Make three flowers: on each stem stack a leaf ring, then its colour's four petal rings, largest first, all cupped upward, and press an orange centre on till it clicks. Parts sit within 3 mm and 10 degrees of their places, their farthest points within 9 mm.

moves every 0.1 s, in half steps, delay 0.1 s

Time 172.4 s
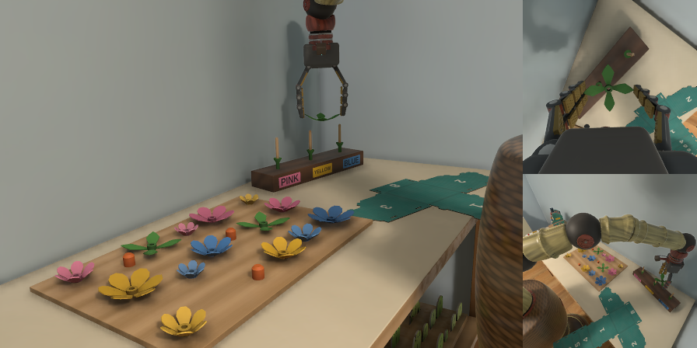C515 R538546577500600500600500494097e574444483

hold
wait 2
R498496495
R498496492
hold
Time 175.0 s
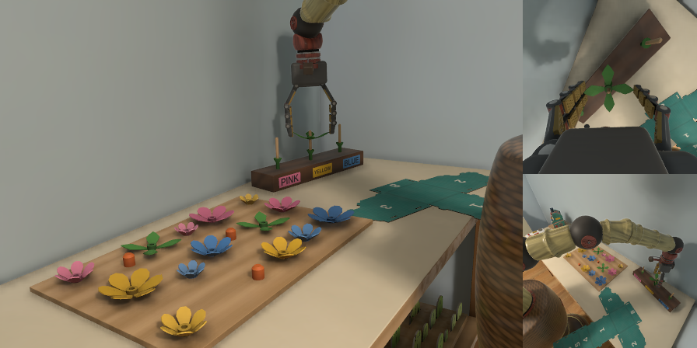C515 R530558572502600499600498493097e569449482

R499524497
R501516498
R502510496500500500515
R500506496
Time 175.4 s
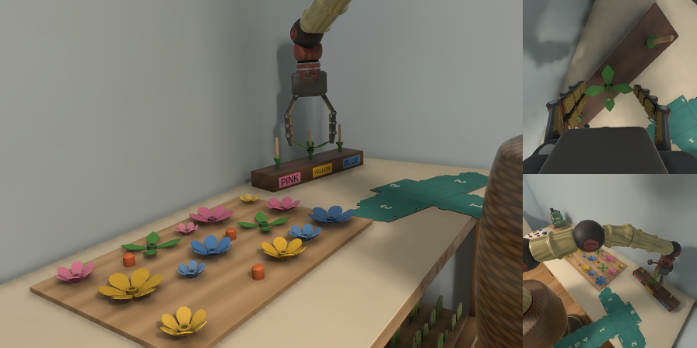C515 R529564572502600499600498493097e568453483

R500506496
hold
R499500497
hold
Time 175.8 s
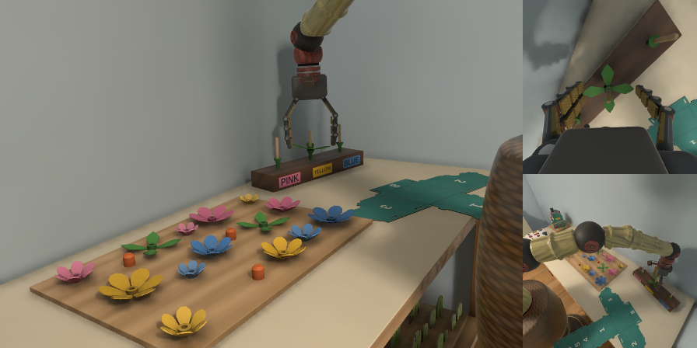C515 R529565572502600499600498493108e568454483

hold
hold
hold
hold
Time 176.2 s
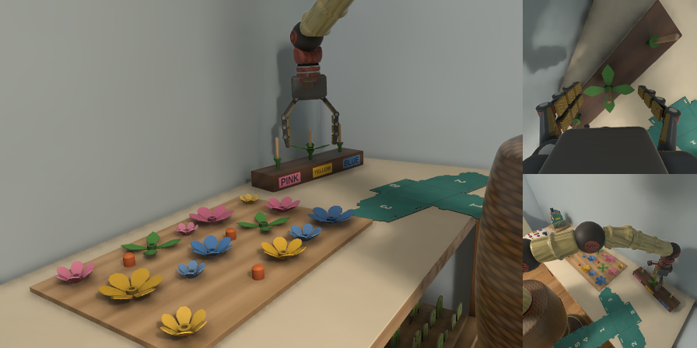C515 R529566572502600499600498493112e568454483

hold
hold
hold
hold
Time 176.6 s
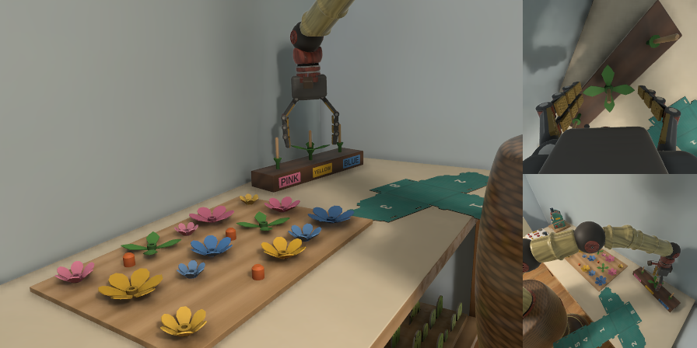C515 R529566572502600499600498493112e568454483

hold
R502494496
R502482496
R500466496
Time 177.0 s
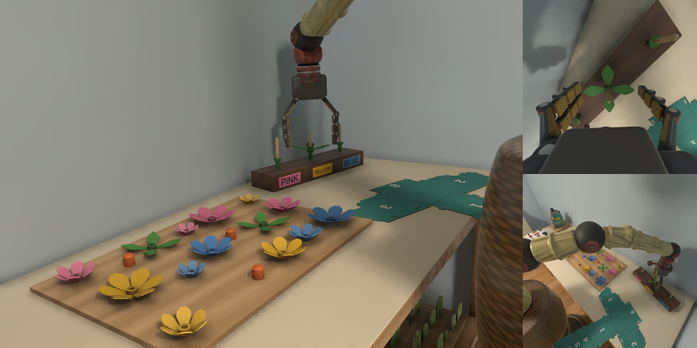C515 R529565572502600499600498493112e568454483

R494450485503502499500
R489442471501506498492
R475448443501508498500
R462460420500510500500
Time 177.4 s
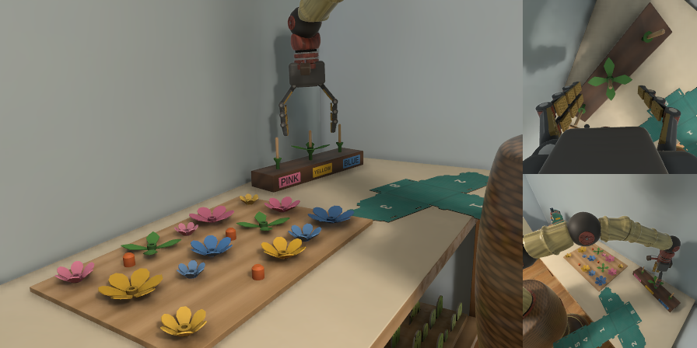C515 R528555568502600500600498491112e568446480

R453476403502510501500
R450484400501510498500
R449494397501510498500
R448498399500510500500
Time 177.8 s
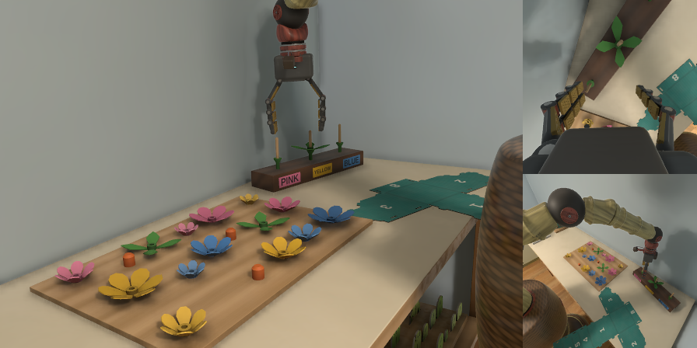C515 R517551548503600502599498483104e564431469

R451500398500510500500
R451502398500510500500
R451504398500510500500
R450506400500510500500
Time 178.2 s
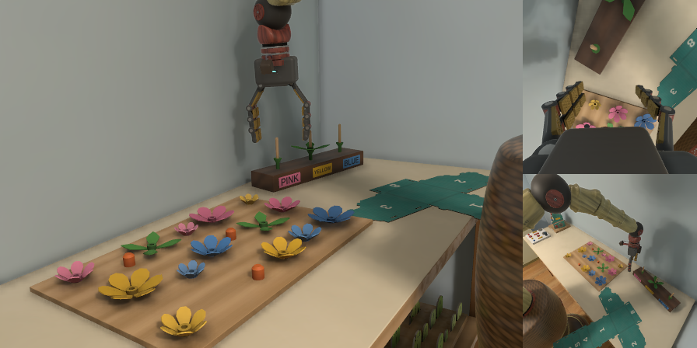C515 R506552526503600503597498475104e558423457

R450508400500510500500
R452510401500510500500
R452510401500510500500
R452510401502510501500
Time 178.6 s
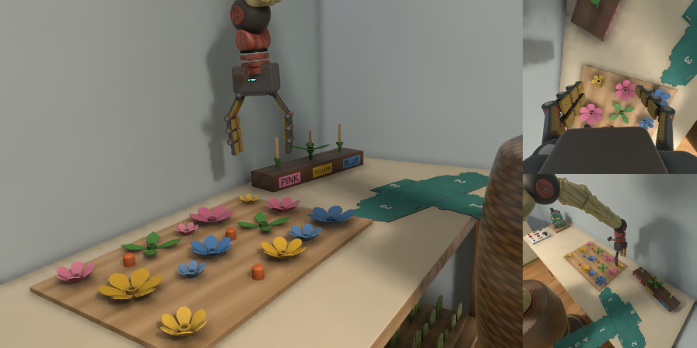C515 R495555505504600504595498468104e552419446

R452510401502510501500
R454512402500510500500
R454512402500510500500
R454514402500510500500
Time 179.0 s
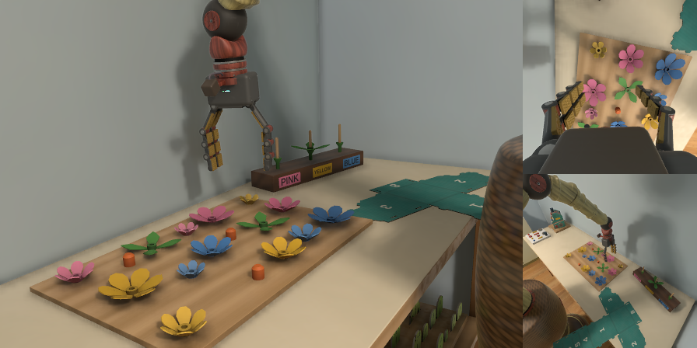C515 R484558483504600505592498461104e546417435

R454514402500510500500
R453514403502512501500
R453514403501510503500
R454514402499510502500
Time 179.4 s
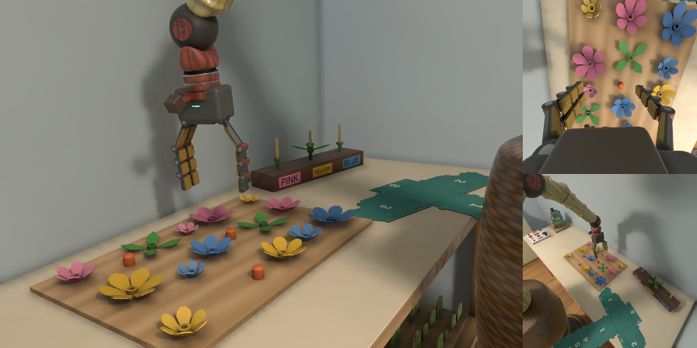C515 R473562462505600507588499453104e539418425

R454514402500510500500
R454514402500510500500
R451514402502510501500
R451514402502510501500
